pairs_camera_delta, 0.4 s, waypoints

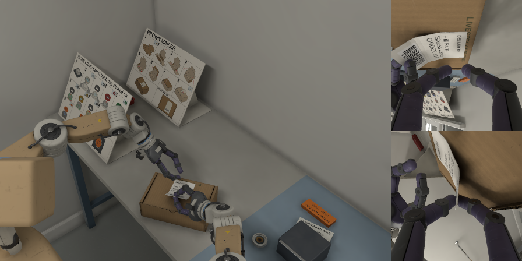R -63 221 1408, -61 -14 78, -16 99 5, 0, tips 0 -7 146, 0 5 146. L -61 147 1457, 62 69 37, 26 -62 74, 13, tips 0 15 146, 0 -14 146. Base. Camera 1983, 0 -76 -65

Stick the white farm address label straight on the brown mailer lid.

R: position x=+1 y=+3 z=+7 rotation rx=-12.2 ry=-2.3 rz=+2.7 grip=+1 thumb thumb_x=+0 thumb_y=+7 thumb_z=-4 index index_x=+0 index_y=-10 index_z=-4 | L: position x=+5 y=+19 z=+11 rotation rx=+0.2 ry=-0.1 rz=-0.1 thumb thumb_x=+0 thumb_y=+0 thumb_z=+0 index index_x=+0 index_y=+0 index_z=+0 | base forward=+0 left=+0 turn_left=+0.0
